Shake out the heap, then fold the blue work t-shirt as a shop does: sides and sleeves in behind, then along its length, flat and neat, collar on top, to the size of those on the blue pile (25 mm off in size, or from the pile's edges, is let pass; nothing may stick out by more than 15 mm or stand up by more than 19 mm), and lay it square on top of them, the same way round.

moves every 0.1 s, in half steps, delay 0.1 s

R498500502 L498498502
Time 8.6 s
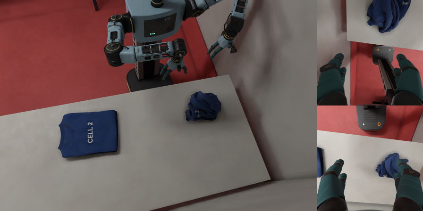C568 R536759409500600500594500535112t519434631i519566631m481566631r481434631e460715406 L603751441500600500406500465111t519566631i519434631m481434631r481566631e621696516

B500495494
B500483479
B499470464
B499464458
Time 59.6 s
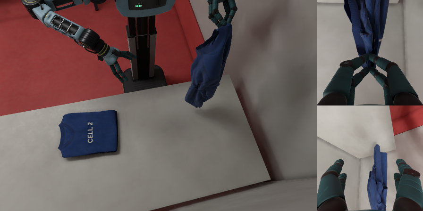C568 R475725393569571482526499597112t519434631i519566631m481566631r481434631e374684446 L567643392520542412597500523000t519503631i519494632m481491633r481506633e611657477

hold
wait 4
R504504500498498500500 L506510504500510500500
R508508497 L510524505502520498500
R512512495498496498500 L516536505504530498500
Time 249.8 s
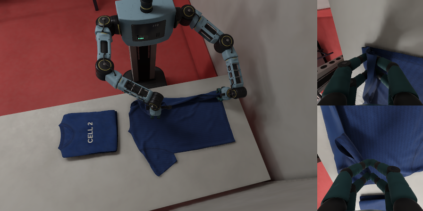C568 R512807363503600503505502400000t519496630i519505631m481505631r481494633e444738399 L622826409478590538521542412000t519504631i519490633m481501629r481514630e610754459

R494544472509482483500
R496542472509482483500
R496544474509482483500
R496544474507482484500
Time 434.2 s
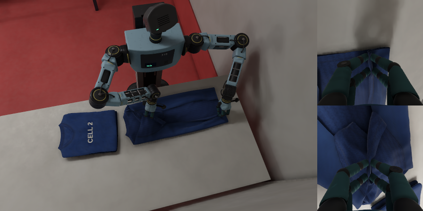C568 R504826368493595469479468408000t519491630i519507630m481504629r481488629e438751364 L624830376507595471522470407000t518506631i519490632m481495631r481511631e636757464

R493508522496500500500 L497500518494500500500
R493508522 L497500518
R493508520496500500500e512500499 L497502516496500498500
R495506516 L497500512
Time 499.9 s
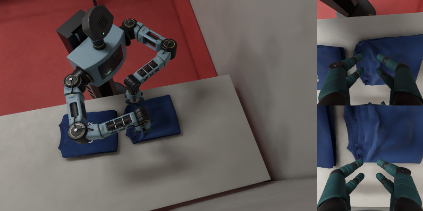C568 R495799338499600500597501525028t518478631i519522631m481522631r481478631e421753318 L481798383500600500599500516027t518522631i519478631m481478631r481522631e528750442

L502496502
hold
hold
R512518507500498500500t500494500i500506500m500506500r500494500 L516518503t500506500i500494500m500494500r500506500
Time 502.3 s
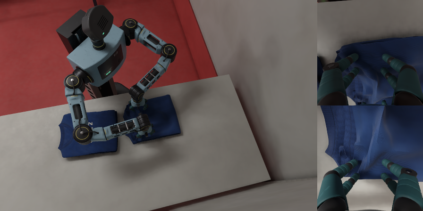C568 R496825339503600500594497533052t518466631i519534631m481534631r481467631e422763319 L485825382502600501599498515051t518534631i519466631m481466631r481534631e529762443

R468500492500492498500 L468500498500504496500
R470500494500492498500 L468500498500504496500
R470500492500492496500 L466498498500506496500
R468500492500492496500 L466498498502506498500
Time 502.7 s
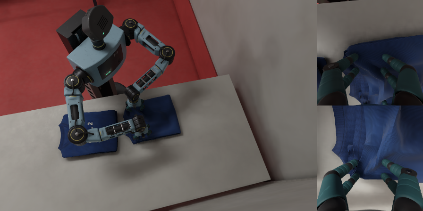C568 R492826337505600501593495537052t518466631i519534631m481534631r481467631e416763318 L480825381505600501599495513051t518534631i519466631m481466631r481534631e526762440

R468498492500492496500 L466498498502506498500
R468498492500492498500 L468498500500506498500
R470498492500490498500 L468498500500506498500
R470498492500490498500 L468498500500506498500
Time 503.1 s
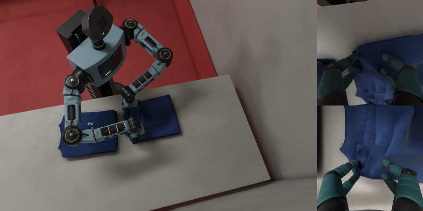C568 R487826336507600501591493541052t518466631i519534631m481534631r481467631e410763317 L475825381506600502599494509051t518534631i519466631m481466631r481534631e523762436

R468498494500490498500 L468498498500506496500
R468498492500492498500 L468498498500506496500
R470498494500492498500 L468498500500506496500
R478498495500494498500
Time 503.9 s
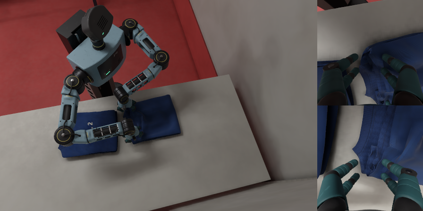C568 R480826333509600502587491548052t518466631i519534631m481534631r481467631e401762316 L468825380509600502600491504051t518534631i519466631m481466631r481534631e518762431

hold
R502500504502502500500t500495500i500505500m500505500r500495500 L500500502t500503500i500497500m500497500r500503500
R504500506504506498500 L502502502498498498500
R506502506504508496500 L504504502498498494500i500497500m500497500r500503500
R508504506506510494500t500499500 L504506502497496492500
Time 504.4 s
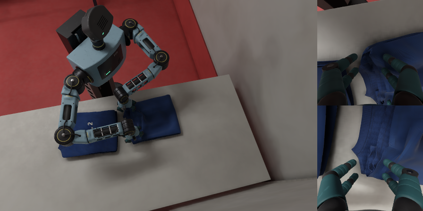C568 R480826334509600503588490546059t518462631i519537631m481537631r481463631e401762316 L468825380509600502599491505055t518536631i519464631m481464631r481536631e518762431

R506506506506510496500 L504508502
R504508506 L502510502498498496500
R504510504502504498500 L502512502
R502514504 L502514502
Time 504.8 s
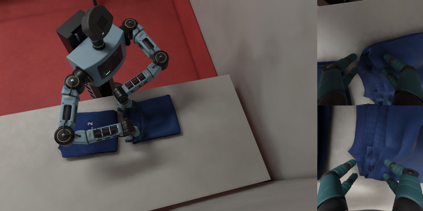C568 R481827334511599506590487542061t518461631i519538631m481538631r481462631e401763316 L469827380512599501599488506057t518537631i519463631m481463631r481537631e518761430

R500514502 L500514502
R500514502 L500516502
R500514502 L500516502
R500514502 L500516502
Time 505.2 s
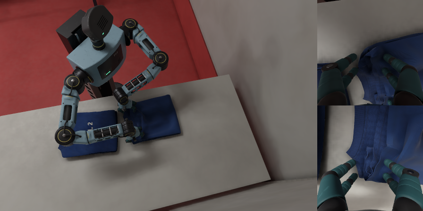C568 R482829334512599506590487541061t518461631i519538631m481538631r481462631e401764316 L469829380513599501599487506057t518537631i519463631m481463631r481537631e517762430

R500514504 L500514504
R498510504 L500510504
hold
hold
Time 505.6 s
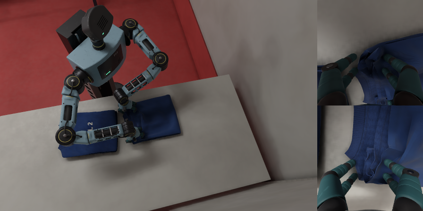C568 R482831334512599506590487541061t518461631i519538631m481538631r481462631e401764317 L469831380513599501599487506057t518537631i519463631m481463631r481537631e517763430

R500500502 Lt500501500
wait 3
R500500502 L500502502
R500502502
hold
R500504504 L500502502t501500501
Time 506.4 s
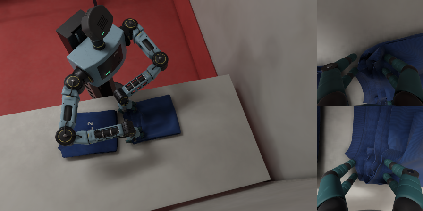C568 R482832334512599506590487541061t518461631i519538631m481538631r481462631e401765317 L469832380513599501599487506058t518537631i519463631m481463631r481537631e517764430

R500504504
R500504504 L500504502
R500504502 Lt500499500
hold
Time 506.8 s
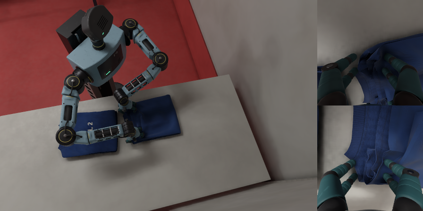C568 R482833334512599506590487541061t518461631i519538631m481538631r481462631e401765317 L469832380513599501599487506058t519538632i519463631m481463631r481537631e517764430

hold
R500502502
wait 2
Lt499500499
L500502502
R500504502t501500501
Rm500501500 L500504502
Lr500500499
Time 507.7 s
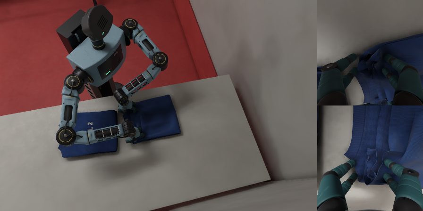C568 R482833334512599506590487541061t518462631i519538631m481538631r481462631e401765317 L469832380513599501599487506058t518537631i519463631m481463631r481537631e517764430

hold
Lt500499501
Rt500499500
hold
Lr500500501
Rt500499500
Lt501500500
hold
R502502504t500505500i500495500m500495500r500505500 L502500502t500495500i500505500m500505500r500495500
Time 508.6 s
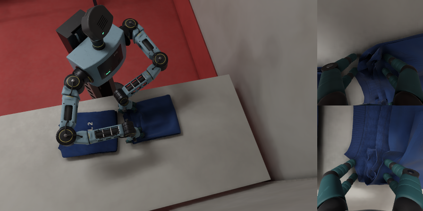C568 R482833334511599506590487541061t519462631i519539631m481539631r481462631e401765317 L469833380513599501599487506057t519537631i519463631m481463631r481537631e517764430

R504502504 L504502502500500498500
R506502504500500496500t500505500i500495500m500495500r500505500 L506502502t500495500i500505500m500505500r500495500
R506502504t500505500i500495500m500495500r500505500 L506502502500500496500t500495500i500505500m500505500r500495500
R506502504500500494500t500505500i500495500m500495500r500505500 L506500502500500496500t500495500i500505500m500505500r500495500
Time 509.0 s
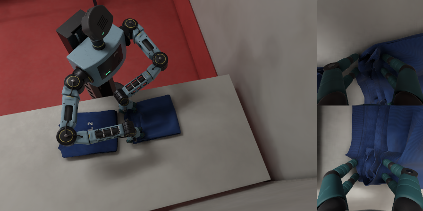C568 R482833335512599506590487541053t519466631i519535631m481535631r481466631e402765317 L470833380514599501599486506049t519533631i519468631m481468631r481533631e517764430

R506502506t500505500i500495500m500495500r500505500 L506502502500500494500t500494500i500505500m500505500r500495500
R506502506500502494500t500505500i500495500m500495500r500505500 L508502503t500494500i500505500m500505500r500495500
R508502506502500494500t500505500i500495500m500495500r500505500 L508502505498500494500t500494500i500505500m500505500r500495500
R508500505502500494500t500505500i500495500m500495500r500505500 L508502505498500494500t500494500i500505500m500505500r500495500
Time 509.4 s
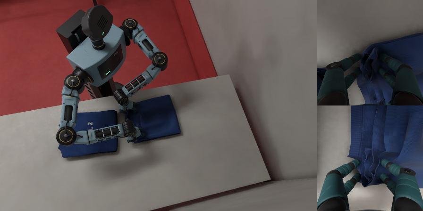C568 R483833335514599506590484541042t519472631i519530631m481530631r481472631e402765317 L471833380517599501598483506038t519528632i519473631m481473631r481529631e517764430

R508502505502500494500t500504500i500495500m500495500r500505500 L506502504500500494500t500494499i500505500m500505500r500495500
R506502504503500492500t500504500i500494500m500494500r500505500 L506502502501500492500t500493499i500505500m500505500r500495500
R506502504503500492500t500504500i500494500m500494500r500505500 L506502502501500492500i500505500m500505500r500495500
R506500504503500490500t500504501i500494500m500494500r500505500 L508502503501500490500t500495500i500505500m500505500r500495500
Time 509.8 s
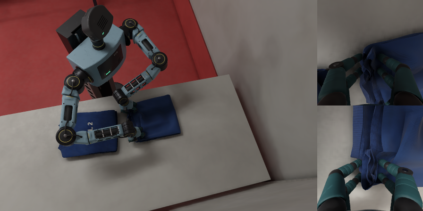C568 R484833336518598508589481541032t519477631i519525631m481525631r481477631e401766317 L472833380521598501598479506028t519522631i519478631m481478631r481524631e516763429

R506502504505500490500t500504501i500494500m500494500r500506500 L508502503501500488500t500495500i500505500m500505500r500494500
R506502504505500488500t500505500i500494500m500494500r500506500 L508502503501500488500t500495500i500506500m500505500r500494500
R506502504505500486500t500506500i500494500m500494500r500506500 L508502503501500486500t500494500i500506500m500505500r500494500
R508500505505500486500t500505500i500493500m500494500r500506500 L508502503501500488500t500494500i500506500m500505500r500494500
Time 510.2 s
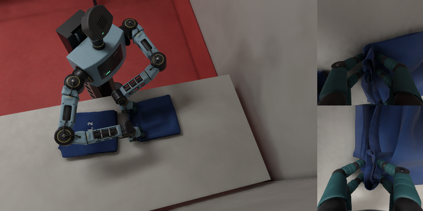C568 R485833336523597510588475540021t519482631i519520632m481520632r481482632e399766317 L473833380526596502596474506020t519518632i519482632m481483631r481519632e515762428

R506500504t500505500i500493499m500493499r500506499 Lt500493500i500506500m500505500r500494500
R506500504503500492500t500506500i500493499m500493499r500507499 L504502502t500493499i500507499m500506500r500493499
Ri500493499m500493499r500507499 Lt500498499i500507499m500506500r500493499
Rt500507499i500493499m500493499 Li500503499m500507499r500492499
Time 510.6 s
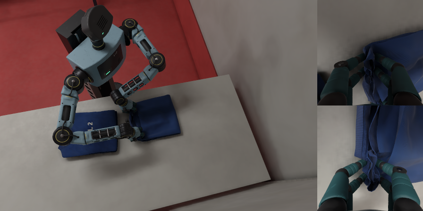C568 R486833337528595512587469540013t519487632i519515632m481515632r481487632e397766317 L474833380531595502595469506014t519515632i519485632m481486632r481515632e513761427

R502502504t500507499i500493499m500493499r500506499 Lm500508499
Rt500502499i500497499m500497499r500507499 Lt500492497i500509496m500509496r500491496
Rt500505498i500492497m500492497r500507498 Lt500483493i500524489m500523488r500477488
Rt500515493i500477489m500477489r500521489 Lt500475487i500535479m500534477r500466478
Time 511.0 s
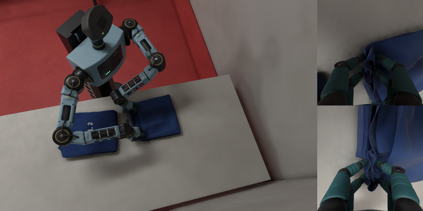C568 R487833337529595513586468540010t519489632i519515632m481515633r481489632e397766317 L474833380531595502595469506011t519514631i519487631m481488632r481514632e513761427

Rt500524487i500465479m500465479r500532479 L502504504t500474486i500536476m500536474r500463475
Rt500526484i500462474m500461474r500536474
Rt500524485i500463475r500535475 L500504504m500535476
Rm500463475
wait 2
R500496500500502502500 L502496502
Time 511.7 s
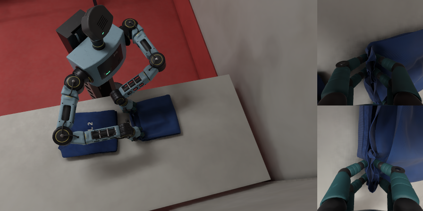C568 R487833337529595513586468540003t519492630i519511631m481512631r481492631e397766317 L474833380531595502595469506006t518512630i519490630m481491631r481512631e513761427

R502486502498502504500 L502486502500498504500
R502480502498502506500t500523486 L504480504
R504474502498502506500 L504476504500498506500i500533477
R504472504498502506500 L506474504500498504500
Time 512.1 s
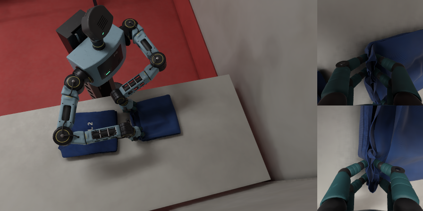C568 R487831337527595512587470539002t519493630i519511631m481512631r481492631e397766317 L474831380530595502595470506005t518512630i519490630m481491631r481512631e514761427

R506468504498502506500 L506470504500498504500
R510466505498502506500 L510466507500496506500
R514462505497504508500 L512464507499496508500
R516460507497504508500 L518460507499494510500
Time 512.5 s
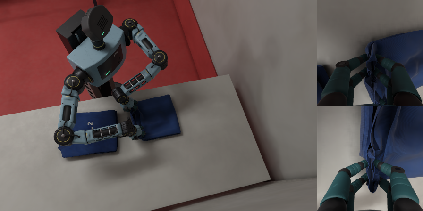C568 R488826337524596511589473538002t519493630i519511631m481512631r481492631e399765317 L475826380527596502596473508005t518512630i519490630m481491631r481512631e516759429

R518458507495506510500 L520458507499494510500
R520456507495504510500 L522456507499494508500
R520454507495504508500 L521456509499496508500
R522454507495504508500 L521456509499496508500
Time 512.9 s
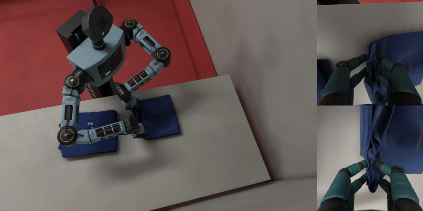C568 R491820338520598508591479536002t519493630i519511631m481512631r481492631e404763316 L478819381522598502597478511005t518512630i519490630m481491631r481512631e520757432

R524456508495506508500 L523456510499496510500
R527456510495506510500 L527456510499496510500r500465476
R533456510495504510500 L533456512497496510500
R537454512497504510500 L537456514497496510500
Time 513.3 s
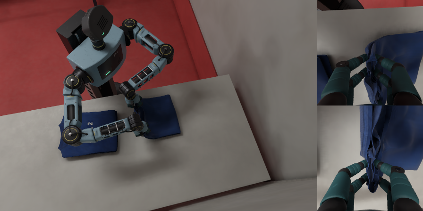C568 R495813338515599506593483534002t519493630i519511631m481512631r481492631e411761317 L482813382517599502598483512005t518512630i519490630m481491631r481511631e524754437

R539454513497502508500 L541456515497496510500
R541456513495502508500e559474512 L541456515499496510500
R541456515495504508500 L541456515499496508500
R541456513495504510500 L541454515499496508500
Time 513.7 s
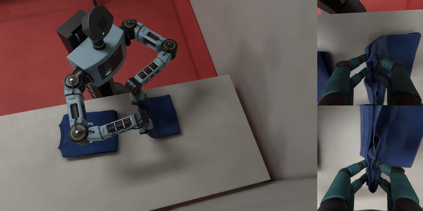C568 R501806340510599504594489533002t519493630i519511631m481512631r481492631e420758318 L488806384511599501598489514005t518511630i519490630m481491631r481511631e529752443

R539456513495504508500 L541456515499496508500
R529468510498502506500 L529468512
hold
R506492504
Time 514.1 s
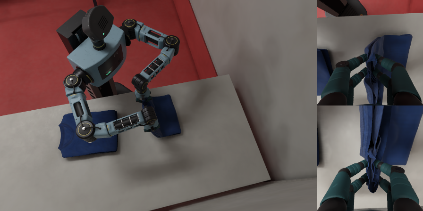C568 R507800341506600503595493532002t519493630i519511631m481512631r481492631e429754321 L494800386507600501598493516005t518511630i519490630m481491631r481511631e532751449

hold
hold
hold
hold
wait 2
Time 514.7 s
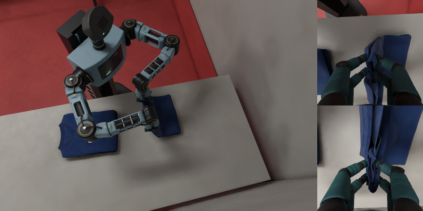C568 R507800341506600503595494532002t519493630i519511631m481512631r481492631e430754322 L495799386507600501598493516005t518511630i519490630m481491631r481511631e532750449

hold
hold
hold
hold
hold
hold
hold
hold
hold
hold
hold
hold
hold
hold
hold
hold
hold
hold
hold
hold
hold
hold
hold
hold
hold
hold
hold
hold
hold
hold
hold
hold
hold
hold
hold
hold
hold
hold
hold
hold
hold
hold
hold
hold
hold
L500498502
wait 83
R498494502e502496500 L498496502e500496500
R498484502e502486500 L498486502e500486500
R498472502e502474500 L498472502e500472500
R500456502e504460502 L500458504e502460502
